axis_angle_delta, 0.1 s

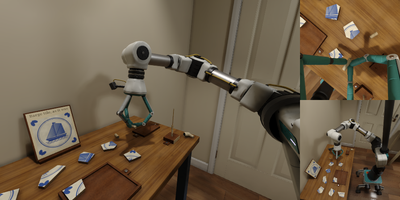R 582 26 65, 0 14 -99, 8 -99 -14, 5, tips 0 -14 167, 5 4 167, -5 4 167. Camera 281 399 313, 50 -83 -24, -85 -52 3

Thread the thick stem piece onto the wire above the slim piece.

position: -1.7 -1.8 2.8; rotation: 0.69 -0.18 0.70 22.9; gripper: 0.0; thumb: 0.0 0.4 -0.2; index: -0.3 -0.3 -0.2; middle: 0.4 -0.4 -0.3
